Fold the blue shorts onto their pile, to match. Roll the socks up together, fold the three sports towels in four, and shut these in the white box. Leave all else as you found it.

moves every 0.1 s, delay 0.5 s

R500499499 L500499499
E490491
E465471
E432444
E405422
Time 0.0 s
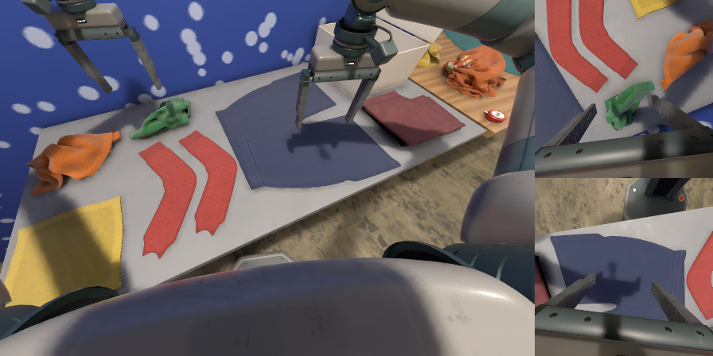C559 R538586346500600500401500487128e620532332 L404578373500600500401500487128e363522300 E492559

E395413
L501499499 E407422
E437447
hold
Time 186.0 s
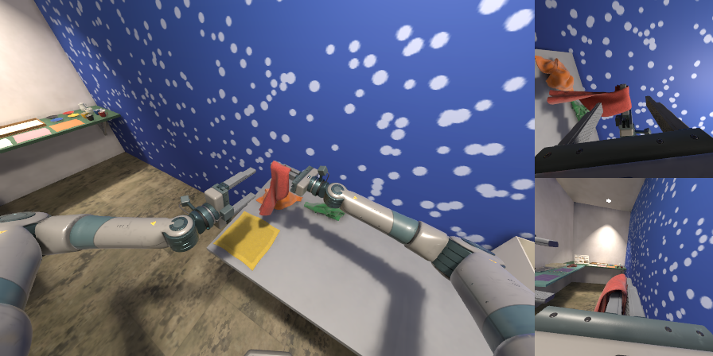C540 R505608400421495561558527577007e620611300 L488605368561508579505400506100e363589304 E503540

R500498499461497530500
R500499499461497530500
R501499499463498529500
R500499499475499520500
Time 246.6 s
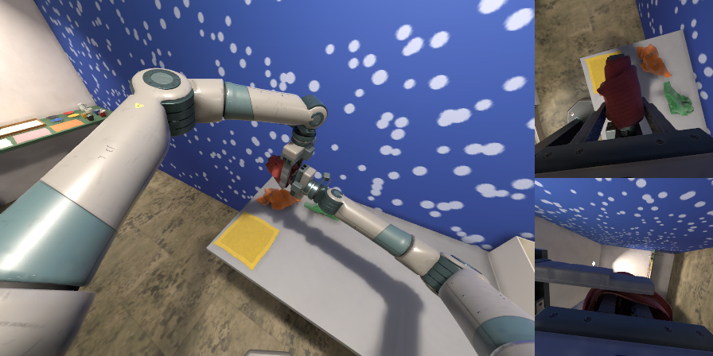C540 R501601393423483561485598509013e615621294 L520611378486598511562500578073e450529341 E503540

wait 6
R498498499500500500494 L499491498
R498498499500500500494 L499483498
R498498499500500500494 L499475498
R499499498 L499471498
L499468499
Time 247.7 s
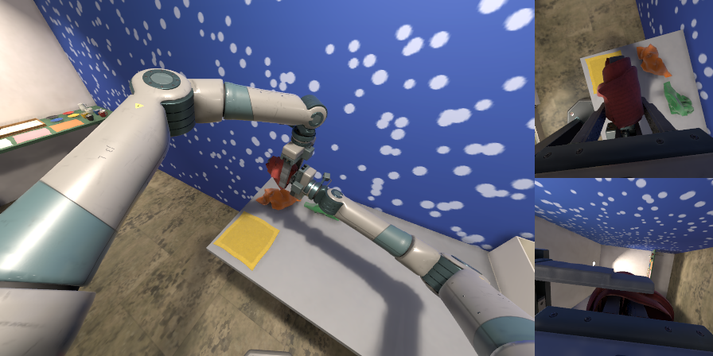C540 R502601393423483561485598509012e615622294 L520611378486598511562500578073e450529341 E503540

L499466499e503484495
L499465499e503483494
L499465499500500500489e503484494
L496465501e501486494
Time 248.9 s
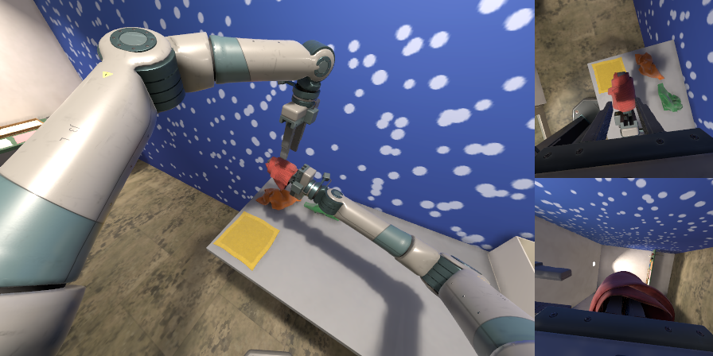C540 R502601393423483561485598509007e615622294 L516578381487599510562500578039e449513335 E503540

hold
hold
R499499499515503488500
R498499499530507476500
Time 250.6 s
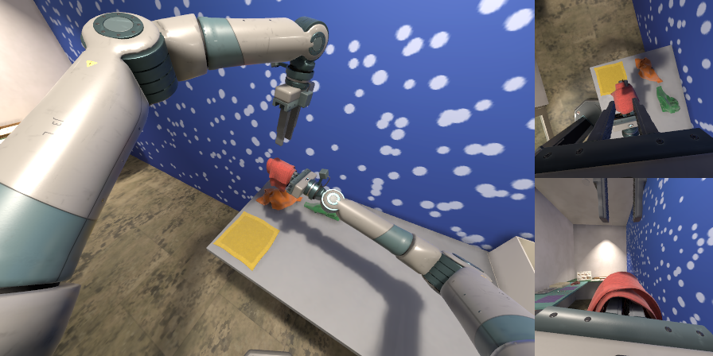C540 R502601393423483561562499578007e616621294 L513573383487599510562500578039e448511334 E503540

R497498497540509469500
R497496497541509468500
R497498497542509467500
R498497498542510466500
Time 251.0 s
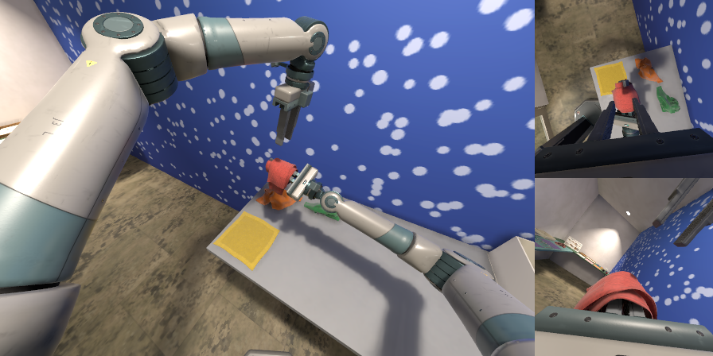C540 R502601394423483561557438555007e618617296 L513573383487599510562500578039e448511334 E503540

R498498498543510466500
R498499498543510466500
R498498498543509466500
R498499498543509466500
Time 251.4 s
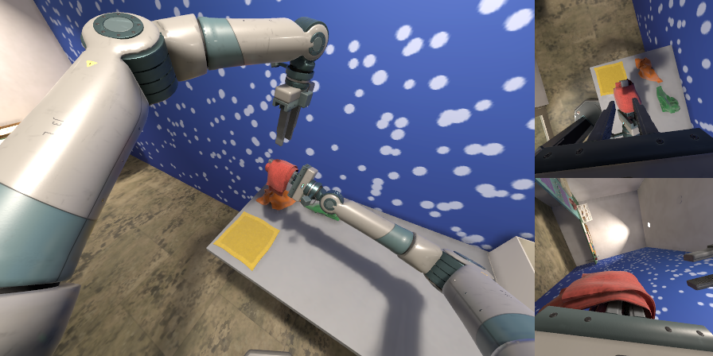C540 R502601393423483561528404508007e616620295 L513573383487599510562500578039e447511334 E503540

R498498498543509466500
R499498498543510466500
R499498498543510467500
R499499498543510467500
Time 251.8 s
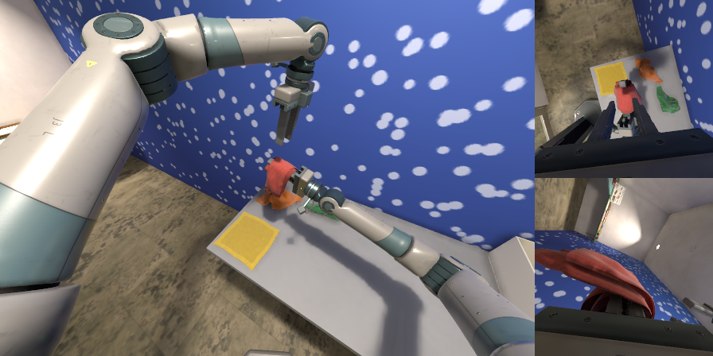C540 R502601393423483561484412456007e615622294 L513573383487599510562500578039e448511334 E503540

R498499499543509466500
R498499499543509466500
R499499499543509466500
R499499499543510466500
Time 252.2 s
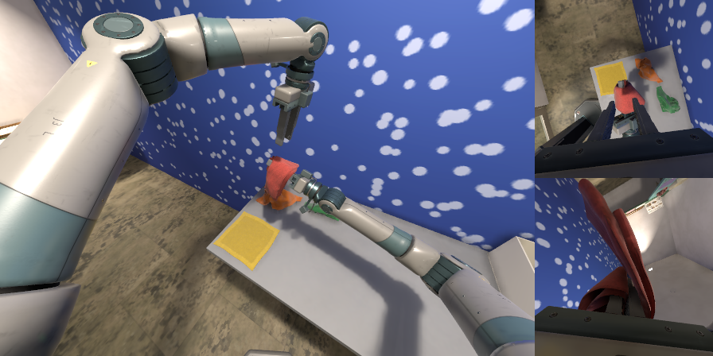C540 R502601393423483561445468422007e615622294 L513573383487599510562500578039e448511334 E503540

R499499499543510466500
R499499498543510467500
R499499498543509467500
R499499499543509467500
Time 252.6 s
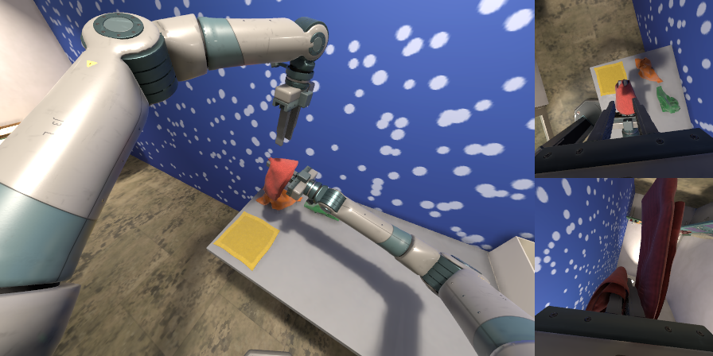C540 R501601393422483561437528428007e615621294 L513573383487599510562500578039e448511334 E503540

R498499499543510466500
R498499499543510466500
R498498498543510466500
R499498499543509466500
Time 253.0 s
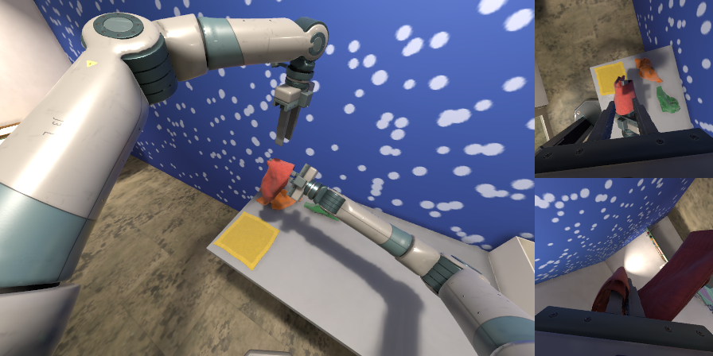C540 R502601393423483561458586472007e615622294 L513573383487599510562500578039e448511334 E503540

R499499499543509466500
R499499499543509467500
R499499498543510467500
R499499498543510467500
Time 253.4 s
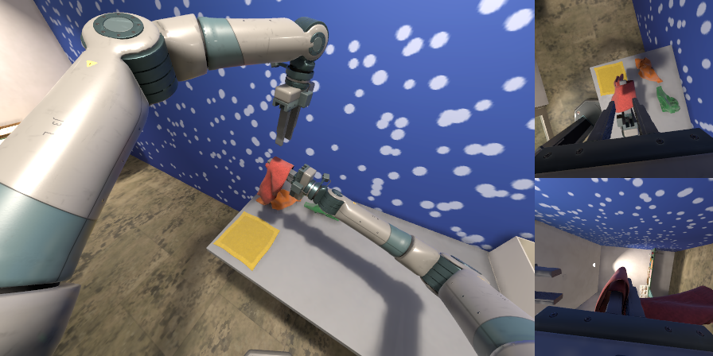C540 R501601393423483561494598519007e615621294 L513573383487599510562500578039e448511334 E503540

R499498499543510466500
R499499499543509466500
R499499499543509466500
R498499499543509466500
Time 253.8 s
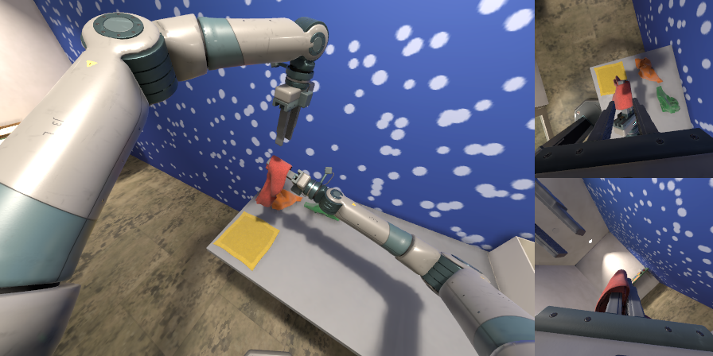C540 R502601393423483561540561568007e615622294 L513573383487599510562500578039e448511334 E503540

R498498499543510466500
R498498498543510466500
R498498498543509467500
R498499498543509467500e493508497
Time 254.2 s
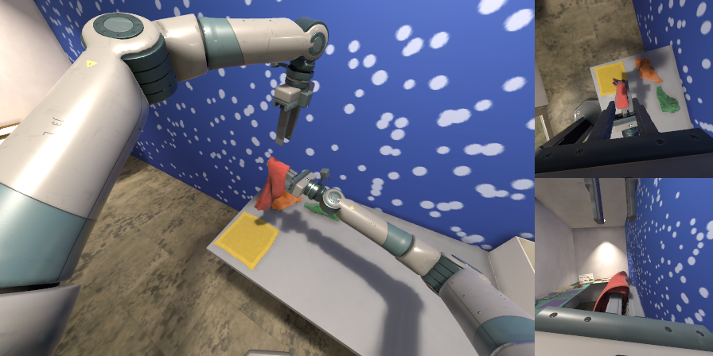C540 R502601393423483561561506579007e615622294 L513573383487599510562500578039e448511334 E503540

R498499498543509467500e489516494
R498497498544510465500e485519493
R498498498545510465500e475530486
R499499498535509472500e475528487
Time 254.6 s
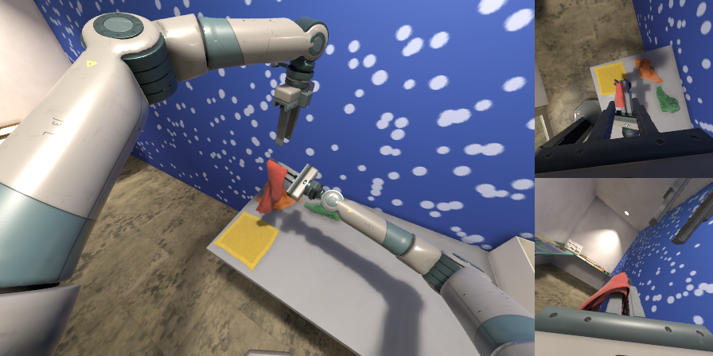C540 R502601393423483561558441557007e616621294 L513573383487599510562500578039e448511334 E503540

R498499498521506483500
hold
hold
hold
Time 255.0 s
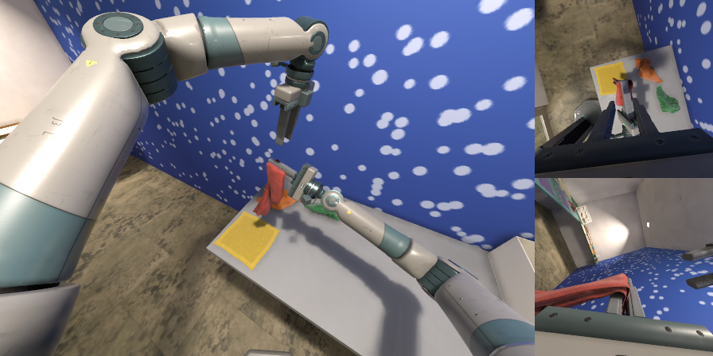C540 R502600393422483561529405510007e611627291 L513573383487599510562500578039e448511334 E503540

hold
hold
hold
R498497497
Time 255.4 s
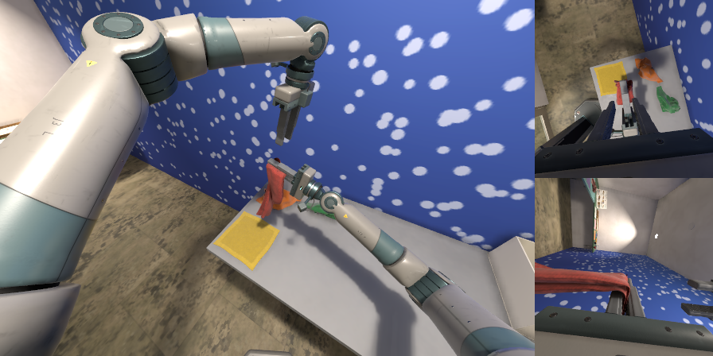C540 R502601393423483561515401491007e607632289 L513573383487599510562500578039e448511334 E503540

hold
hold
hold
hold
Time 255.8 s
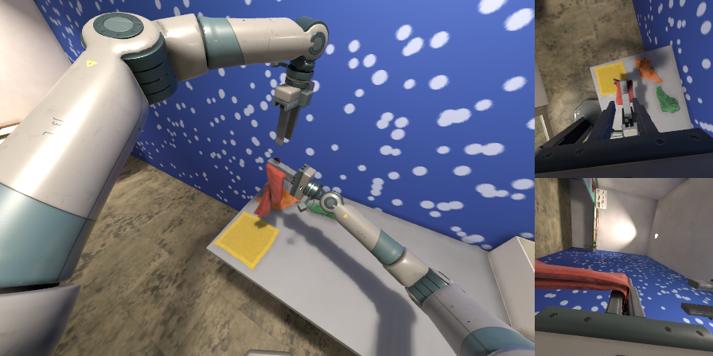C540 R502601393423483561515402492007e607632289 L513573383487599510562500578039e448511334 E503540

hold
hold
hold
R497499500505501495500
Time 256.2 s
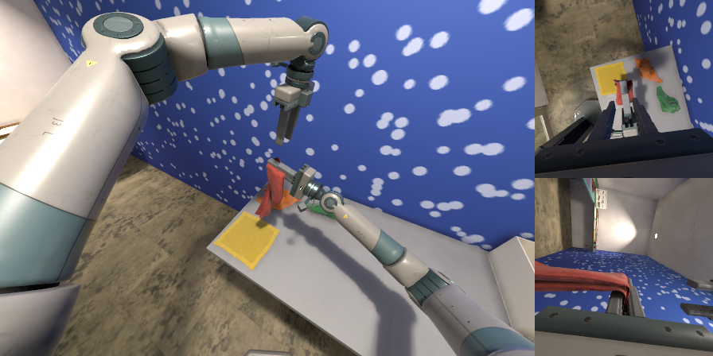C540 R502601393423483561515402492007e607632289 L513573383487599510562500578039e448511334 E503540

R496501503510502490500
R496502504513503486500
R496503504513503486500
R497502504513503486500
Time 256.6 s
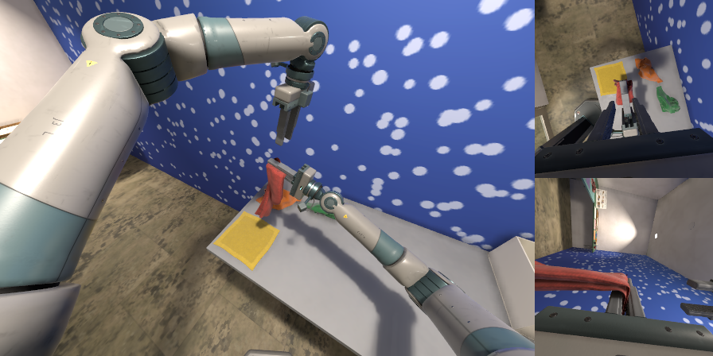C540 R502601393423483561515402492007e607632289 L513573383487599510562500578039e448511334 E503540

R497502504514503486500e502491509
R498502504514503486500e503490509
R498502504514502486500e504489510
R498501504514502486500e505487511
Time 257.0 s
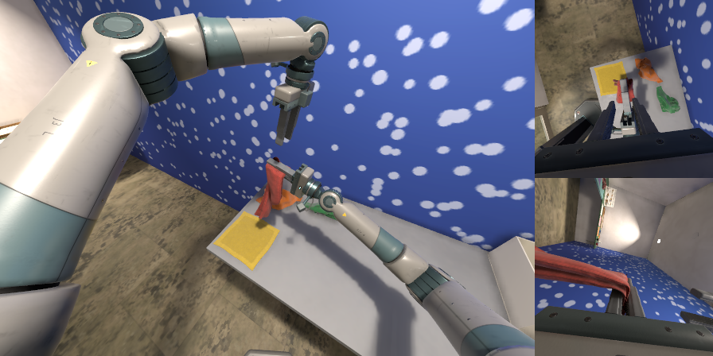C540 R501602395423485562501402478007e608630291 L513573383487599510562500578039e448511334 E503540

R498502504514502486500e505487511
R499502504514502486500e506485510
R499502504514502486500e508481512
R500501503514502486500e511478513
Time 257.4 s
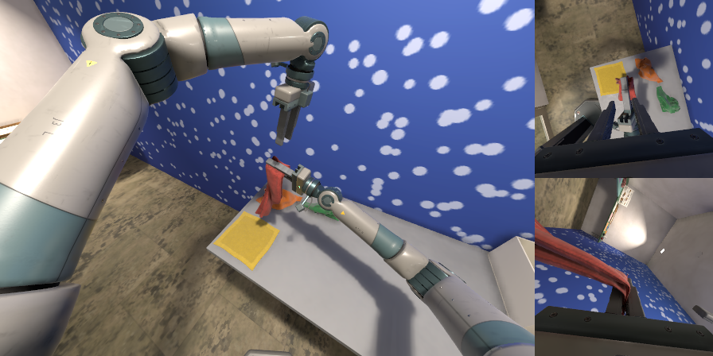C540 R501603397422488562484409462007e609627293 L513573383487599510562500578039e448511334 E503540

R500501503514502486500e511478513
R500501503514502486500
R501501503514501486500
R501501503514501486500
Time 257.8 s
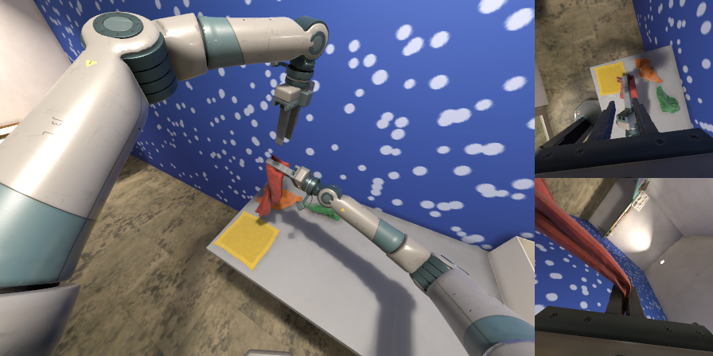C540 R501605400422491562466423446007e611623296 L513573383487599510562500578039e448511334 E503540

R502501503514501486500
R501502503514501486500
R502502503514501486500
R502501503514501486500
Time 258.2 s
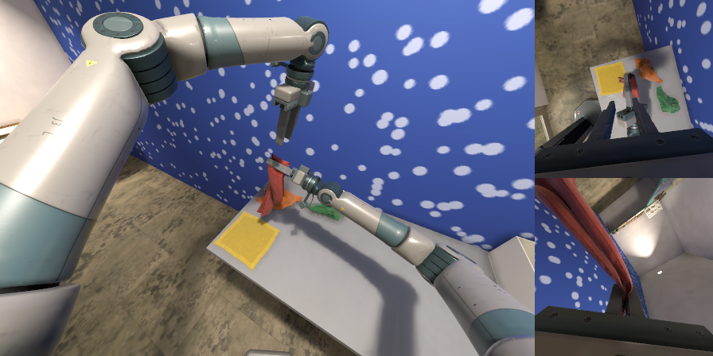C540 R501605401422493562454438436007e614617299 L513573383487599510562500578039e448511334 E503540

R503502502514500486500
R503501502514500486500
R504501503515500486500
R503502503514500486500
